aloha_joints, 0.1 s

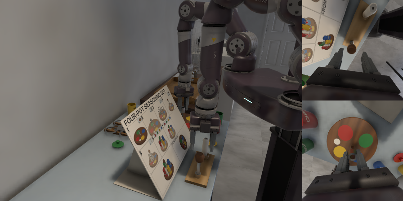R joints 48 38 38 110 -2 -5 37, 239 -388 98, 0 1 -100, 99 12 0, 25. L joints -30 26 40 115 14 0 91, 287 57 146, 0 0 -100, -97 26 0, 56. Torso joints 841. Base. Camera 547 698 582, -11 -92 -37, -99 12 1
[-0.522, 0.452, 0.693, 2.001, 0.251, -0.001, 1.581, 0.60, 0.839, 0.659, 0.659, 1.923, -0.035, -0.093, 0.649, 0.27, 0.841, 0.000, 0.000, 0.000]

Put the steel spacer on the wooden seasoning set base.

[-0.522, 0.454, 0.688, 2.004, 0.251, -0.002, 1.580, 0.60, 0.846, 0.663, 0.658, 1.915, -0.014, -0.093, 0.624, 0.16, 0.841, 0.000, 0.000, 0.000]
